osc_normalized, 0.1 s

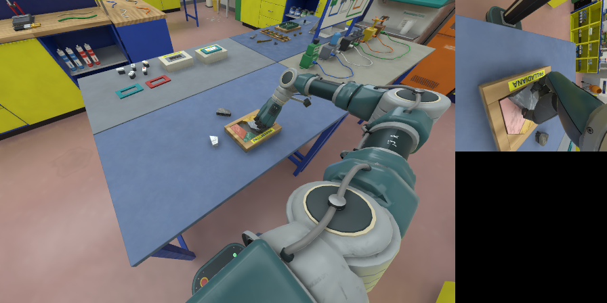R 440 -473 40, 50 3 -87, -49 83 -25, 24, tips 15 20 124, 15 73 125, 6 45 62, -10 43 56, -22 42 51. Base. Camera 111 -50 545, 48 -35 -81, -59 -81 0

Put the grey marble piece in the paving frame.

[0.000, 0.000, 0.000, 0.000, 0.000, 0.000, 0.53, 0.000, -0.032, 0.000, 0.001, 0.032, 0.000, 0.000, 0.000, 0.000, 0.000, 0.000, 0.000, 0.000, 0.000, 0.000, 0.000, 0.000, 0.000]
